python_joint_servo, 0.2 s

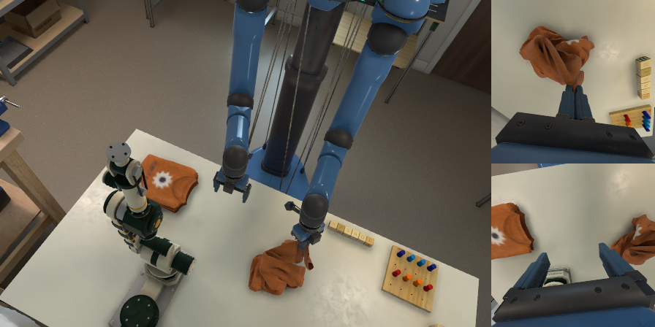R joints -17 21 93 0 -114 17, 529 -76 1002, 0 0 -100, 0 100 0, 94. L joints -3 22 84 -7 -99 53, 593 217 964, 12 12 -99, -78 63 -2, 6. Torso joints 790. Base. Camera 1089 83 2103, -53 -12 -84, -36 93 9
right.servo_j([-0.302, 0.367, 1.627, 0.000, -1.994, 0.302])
right.gripper.move(0.094)
left.servo_j([-0.053, 0.383, 1.472, -0.126, -1.733, 0.917])
left.gripper.move(0.006)
torso.move(0.790)
base.move(0.000, 0.000, 0.000)

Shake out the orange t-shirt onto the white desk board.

left.servo_j([-0.092, 0.359, 1.621, -0.188, -1.765, 0.830])
left.gripper.move(0.001)
